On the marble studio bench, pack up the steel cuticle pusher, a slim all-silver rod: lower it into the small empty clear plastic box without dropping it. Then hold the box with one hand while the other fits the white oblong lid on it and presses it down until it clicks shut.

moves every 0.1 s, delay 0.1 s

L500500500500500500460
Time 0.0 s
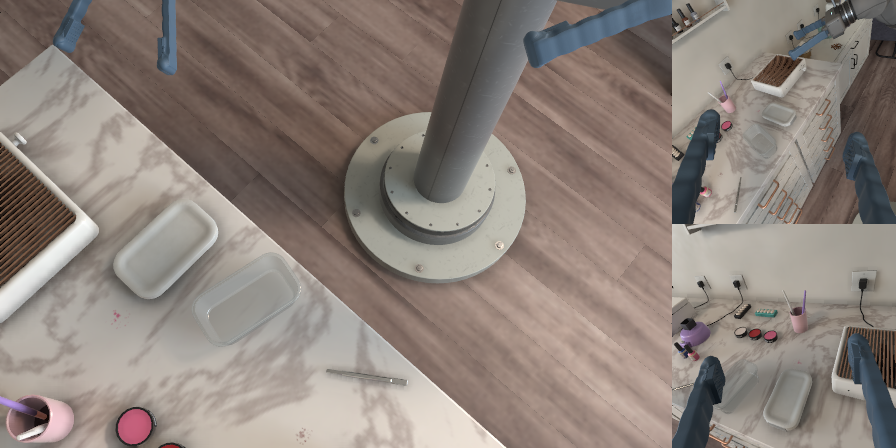C570 R431672367476536410404506527124e456701490 L547631353411546500521540589124e653663324

R499505497501501499500 L498505495500500499460
R496514491504503498500 L495512488501499498460
R494527483507505497500 L490523477502499496500
R492540475511507495500 L485534467503498495460
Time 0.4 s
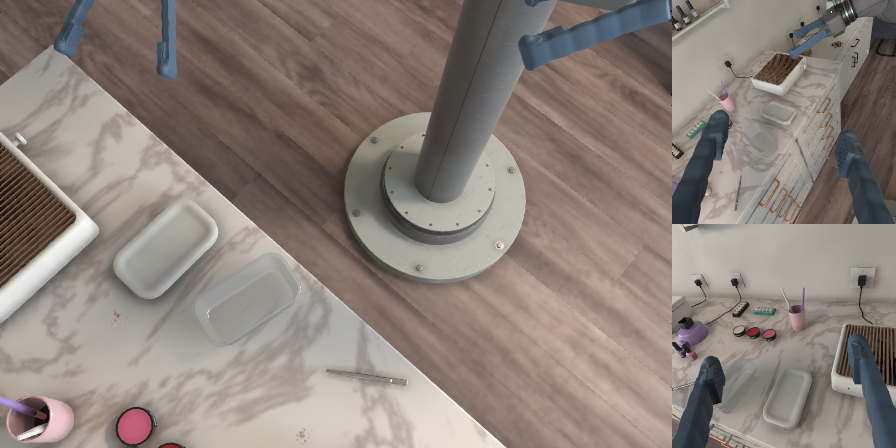C570 R430675365475539411405506530124e454700489 L546634350412548500521539590084e653664325

R492550469513509494500 L482543460504498494460
R493556466515510493500 L481549456505497493460
R496560465516511493500 L481553456505497492460
R498561465517511493500 L481556457504497492500e496523505
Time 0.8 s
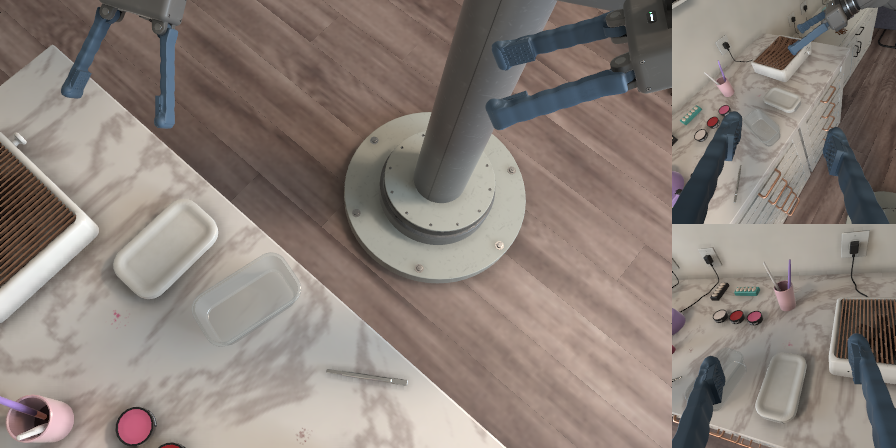C570 R428692355470553421409508540124e444693481 L540648338416554501522533592071e654671326

R500562466517512493500 L482558460504497492460
R502562466517512493500e456441446 L483561462504497492485
R502555472515510494500e460434448 L487554468504497493500
R501543480512508495500 L491543477503498494500
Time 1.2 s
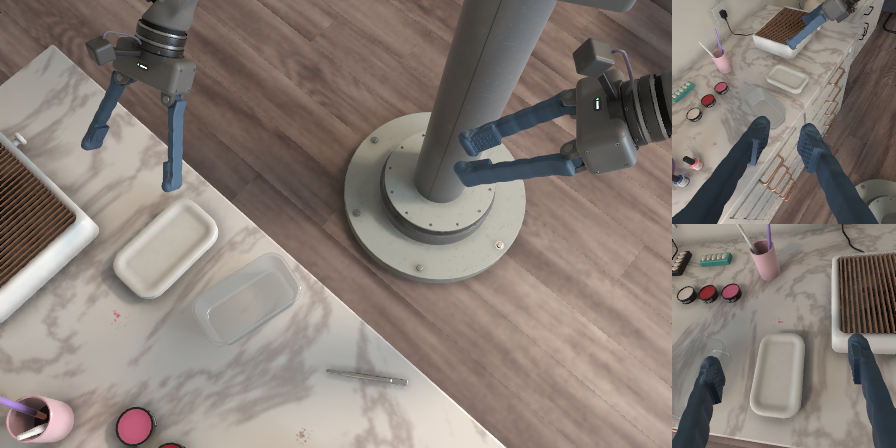C570 R429711343466568435415507552124e431678466 L535666326421561501522527594030e652678328

R501531486509506496500e479446463 L494531484502498496500
R498524492507505497500e488469472 L495524488501498497500
R497521493506505497500e496500478 L496522489501499497500
R498522493506504497500 L496521490502499497500
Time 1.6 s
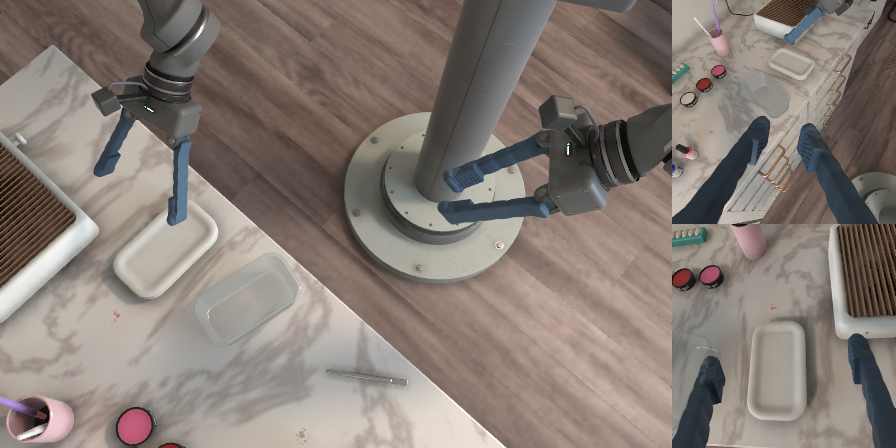C570 R429719340465575444419505558124e425666455 L533675321423564501521524595030e651680328

R502524490507504497500e504533476 L495523488502499497500
R504529486508505496500e503526468 L494529484503498496500
R505533483510506496500e502518461 L492535481503498495500
R504536483510506496500e502513458 L490540477503498494500
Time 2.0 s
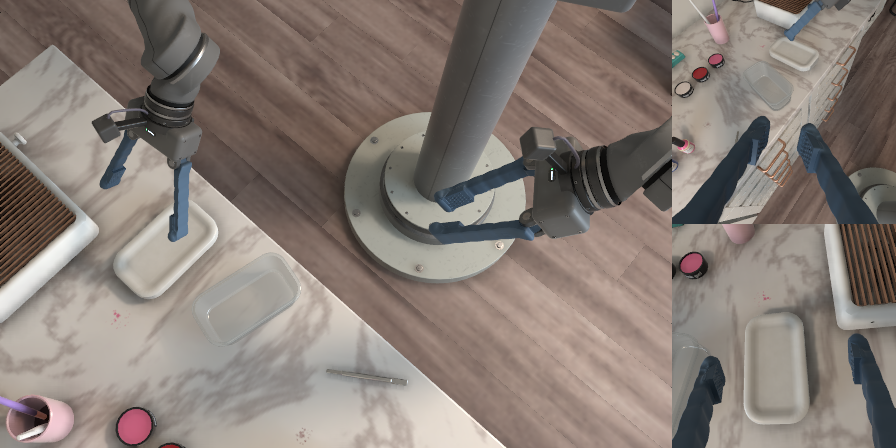C570 R429728336465580452422504562124e426675447 L531683317426567502521520596030e650682329

R504535483510506496500e503512460 L488546472503498494500
R504530486509505496500e504510466 L486552467504498493500
R502519491506504497500 L484557463504497492500
L483558461505497492500
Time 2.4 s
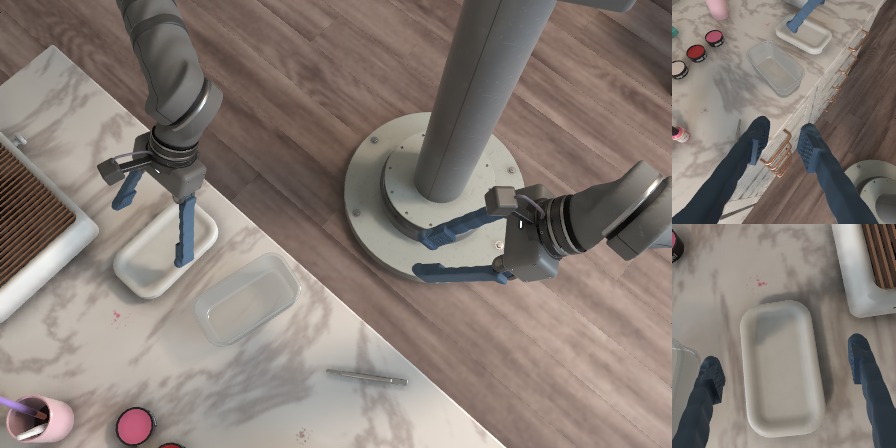C570 R430737331466586462426500567124e427678436 L527698307431572504520515597030e644685329

L483559460504497492500
L483558460504497492500
L483558460504497492500
L483558461504496492500e455502501
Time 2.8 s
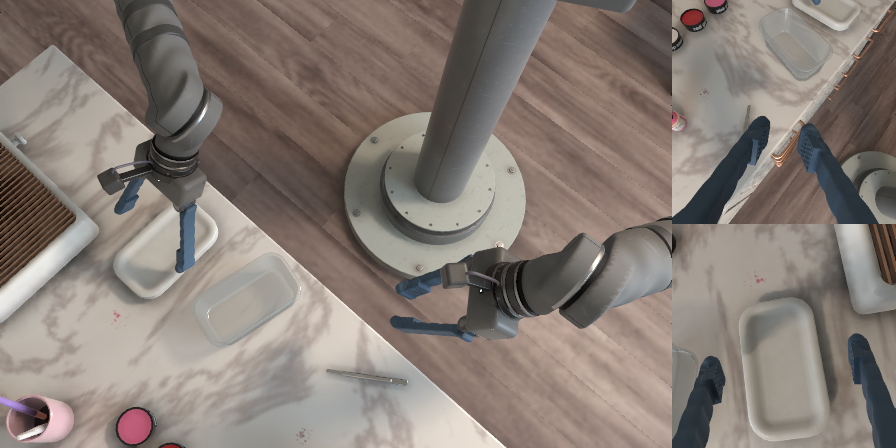C570 R430738331466587464427500568124e428678435 L521716295437578506519507598030e634686328

L483557461504496492500e451500502
L484553463504497492500e448497503
L487545468503497493500
L490534476502498495500
